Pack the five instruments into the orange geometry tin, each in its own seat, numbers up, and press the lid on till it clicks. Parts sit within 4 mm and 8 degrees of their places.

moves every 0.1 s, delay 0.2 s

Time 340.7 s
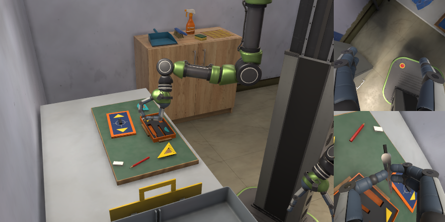C530 R477665524435566463424445535004t500489629i512510631m488509631e585618541 L634717442491588453416519551126t500575645i512426647m488426647e696602500

R507502510467537482500
R506502510467537482500
R507504510466537482500
R507505511466538482500
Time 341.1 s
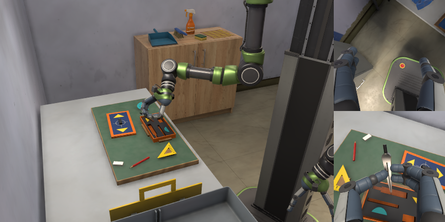C530 R479665528435567465442485580004t500489630i512510631m488509631e588617540 L634717442491588453416519551126t500575645i512426647m488426647e696602500

R507506511467538482500
R506507511468538481500
R506509511470539480500
R506511510473539478500
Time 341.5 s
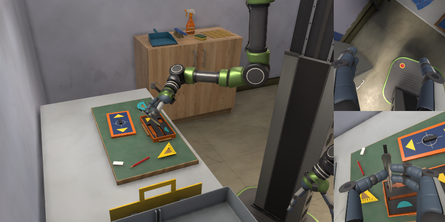C530 R481667532434568468485530594004t500489630i512510631m488509631e594617537 L634717442491588453416519551126t500575645i512426647m488426647e696602500

R506513509477539475500
R505514509481538472500
R504516508487535470500
R503517506493531470500
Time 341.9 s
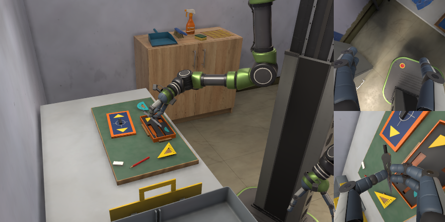C530 R483671536440575473537556574004t500489630i512510631m488509631e601615534 L634717442491588453416519551126t500575645i512426647m488426647e696602500

R501516504499525472500
R499515503503520474500
R498515502505514477500
R498517501506510479500
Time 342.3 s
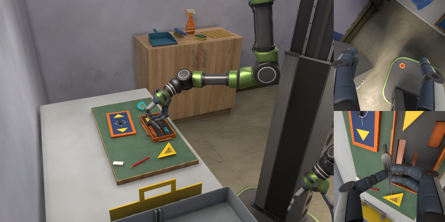C530 R485677539462591483578542546004t500489630i512510631m488509631e602615537 L634717442491588453416519551126t500575645i512426647m488426647e696602500

R499518500506507483500
R500517500505504488500
R501512500503502493500
hold
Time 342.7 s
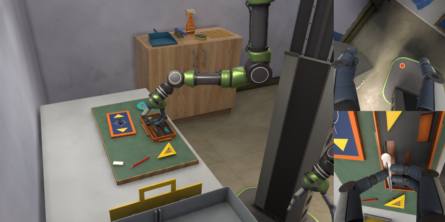C530 R485683539484598493592517536004t500489630i512510631m488509631e594617540 L634717442491588453416519551126t500575645i512426647m488426647e696602500

hold
Rt500505497i500498499m500498499
hold
hold
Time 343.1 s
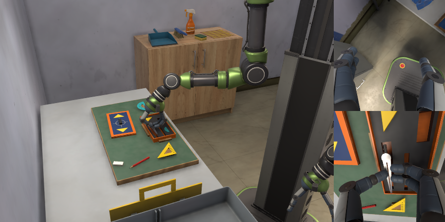C530 R485686539490599496593511535004t500489630i512510631m488509631e592617541 L634717442491588453416519551126t500575645i512426647m488426647e696602500

R500502501500500501500
R500505502500500502500
R500507502
R500508501500500502500
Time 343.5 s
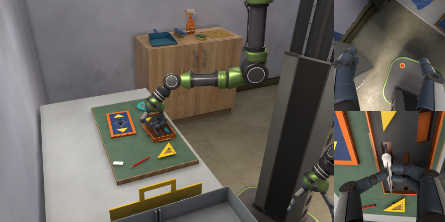C530 R485686539490599496593511535004t500489629i512511631m488510631e592617541 L634717442491588453416519551126t500575645i512426647m488426647e696602500

R500506500
R500505500
hold
hold
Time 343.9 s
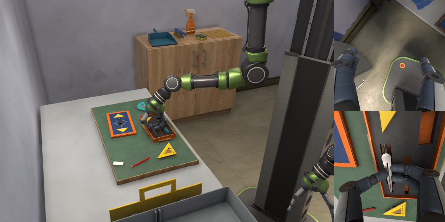C530 R485689540488599496593513535004t500489629i512511631m488510631e592617541 L634717442491588453416519551126t500575645i512426647m488426647e696602500

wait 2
R501499499t500503498i500498499
Rt500501500i500499500m500499500
Rt500499500i500501500m500501500
R500500500t500498500i500502500m500502500
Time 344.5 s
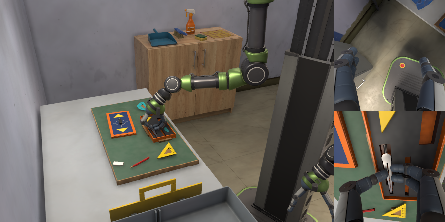C530 R485690540487599496593513535004t500489629i512511631m488510631e592617541 L634717442491588453416519551126t500575645i512426647m488426647e696602500

Rt500497500i500503500m500503500
Rt500498500i500502500
R500498500
R500489499499500501500
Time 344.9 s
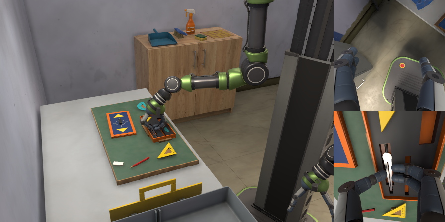C530 R485690540487599496593513535008t500487629i512513631m488512631e592617541 L634717442491588453416519551126t500575645i512426647m488426647e696602500

R500478499497499503500t500496500i500503499m500504499
R500471497490497509500t500494500i500505499m500506499
R499469495483496516500m500505500
R498471492477494522500i500503500
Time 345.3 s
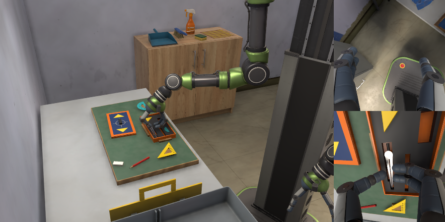C530 R485685539485599494592516535013t500485629i512514631m488514631e593617541 L634717442491588453416519551126t500575645i512426647m488426647e696602500

R495473488475491526500
R489473480474487528500
R481471470476483529500
R473472458483478526500
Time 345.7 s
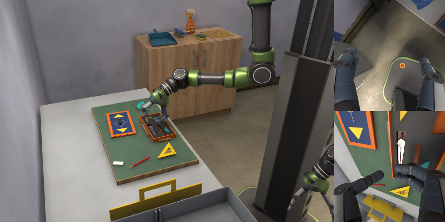C530 R484676535464587467581547535020t500481629i512518630m488518631e598616537 L634717442491588453416519551126t500575645i512426647m488426647e696602500

R468476448492474522500
R465484441500472518500
R464492437504471517500
R463502435507472516500
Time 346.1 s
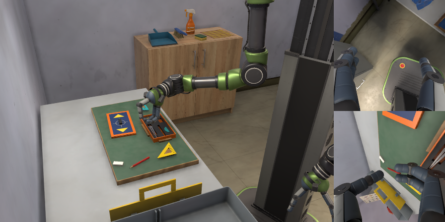C530 R474666520454567442553573542020t500481629i512518630m488518631e591617539 L634717442491588453416519551126t500575645i512426647m488426647e696602500

R464509436509472515500
R467517440517474509500
R471522446527476502500
R478525457535481493500
